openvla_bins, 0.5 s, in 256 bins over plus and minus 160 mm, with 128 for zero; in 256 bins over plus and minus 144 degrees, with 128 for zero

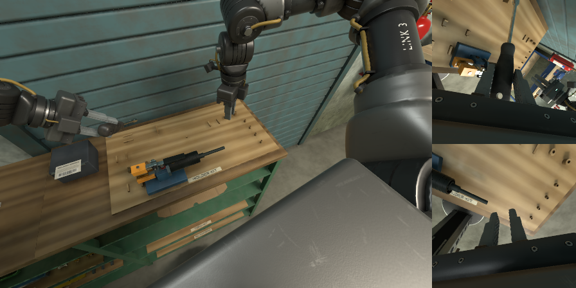R 46 -102 588, 0 62 79, 43 -71 56, 19. L -296 -46 488, 57 15 81, 50 -84 -19, 33. Base. Head -30 52. Camera 590, 0 -62 -79

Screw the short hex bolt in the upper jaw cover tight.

128 128 128 128 128 128 44 149 122 77 108 124 102 2 128 128 128 128 128
